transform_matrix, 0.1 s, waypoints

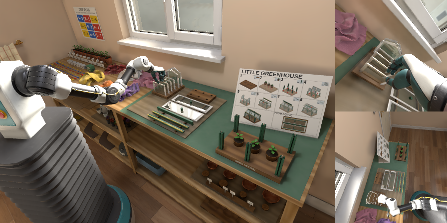R 647 -461 900, 7 -11 -99, 86 -50 12, 13, tips 15 33 124, 24 61 125, 7 61 125, -10 40 66, -21 39 59. Base. Camera -602 -845 1555, 79 23 -58, 19 -97 -13
matrix: 0.506 0.860 0.070 0.647 0.860 -0.498 -0.110 -0.461 -0.060 0.115 -0.992 0.900; gripper: 0.013; thumb: 0.015 0.033 0.124; index: 0.024 0.061 0.125; middle: 0.007 0.061 0.125; ring: -0.010 0.040 0.066; little: -0.021 0.039 0.059
base: 0.000 0.000 0.000

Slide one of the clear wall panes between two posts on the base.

matrix: 0.527 0.844 0.099 0.661 0.850 -0.523 -0.065 -0.446 -0.003 0.118 -0.993 0.898; thumb: 0.015 0.033 0.125; index: 0.024 0.060 0.125; middle: 0.007 0.061 0.126; ring: -0.010 0.040 0.067; little: -0.021 0.039 0.060
base: 0.000 0.000 0.001
